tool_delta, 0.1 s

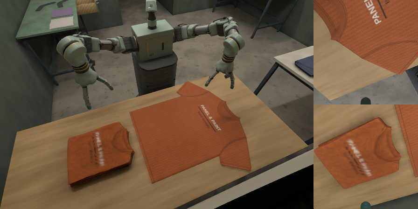R -315 543 491, 0 100 0, 83 0 -56, 142, tips 0 -82 147, 71 41 147, -71 41 147. L 355 637 662, 0 100 0, -94 0 -35, 142, tips 0 82 147, 71 -41 147, -71 -41 147. Base. Camera 893, -2 79 61, 100 2 0

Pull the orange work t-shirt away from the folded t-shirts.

R501502506500500494500t500506500i495497500m504497500 L499500504500500496500t500494500i494503500m506503500 B500500500
